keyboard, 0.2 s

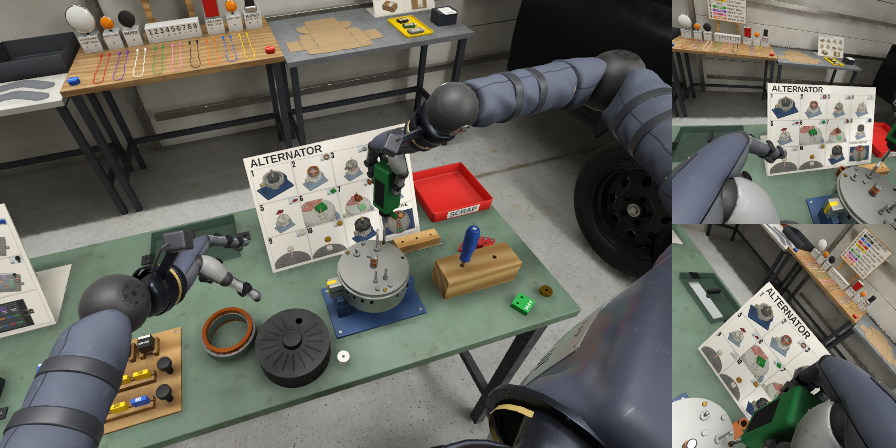R 73 483 578, -2 100 0, -63 -1 77, 36, tips 14 20 124, 19 70 125, 4 71 125, -12 69 121, -28 68 109. L -172 502 396, 66 71 26, 37 0 -93, 96, tips 15 12 123, 24 -102 126, 6 -106 125, -10 -40 66, -21 -39 60. Base. Camera 804, -3 71 70, 100 4 0

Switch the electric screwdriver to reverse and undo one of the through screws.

R> r4 x15
